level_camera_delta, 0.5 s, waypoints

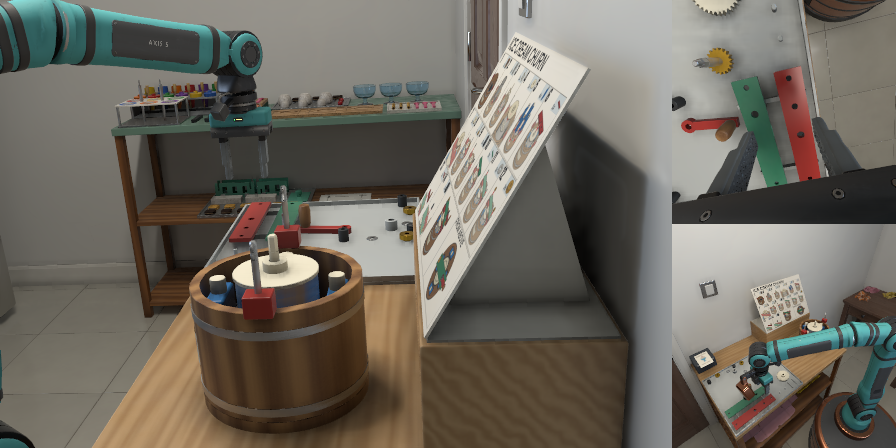R -197 342 1369, 0 100 -1, -100 0 7, 58. Camera 1284, -2 32 95, 100 7 0

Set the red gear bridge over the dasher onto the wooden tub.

R489579566501500500500
